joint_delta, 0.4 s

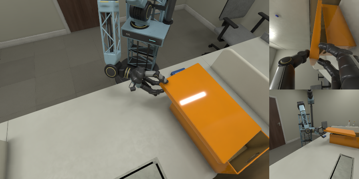R joints 5 40 12 119 87 80 22, 604 325 242, -6 100 -5, 0 -5 -100, 126, tips 0 -24 175, 30 22 175, 0 126 156, -30 23 175. Torso joints 406. Camera 1024 318 793, -51 -18 -84, -36 93 2

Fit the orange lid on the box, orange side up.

R466513529490541467494485t500519493i500487496m500500500r500487496
